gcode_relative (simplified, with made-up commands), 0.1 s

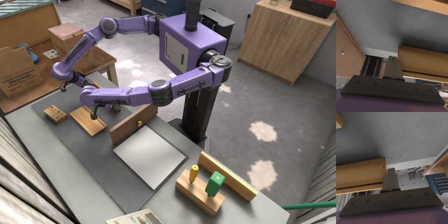R 532 -279 838, -60 -15 -79, 24 -97 0, 0. L 468 -34 838, -59 -15 -79, 25 -97 0, 0. Base. Camera 677 723 1624, -39 -55 -74, -84 55 4

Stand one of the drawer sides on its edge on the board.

T1 G91 G1 X3.1 Y1.3 Z14.7 A-0.3 B-0.2 C-0.5 S0.2
T2 G91 G1 X4.7 Y1.3 Z14.1 A0.2 B-0.5 C0.0 S4.4
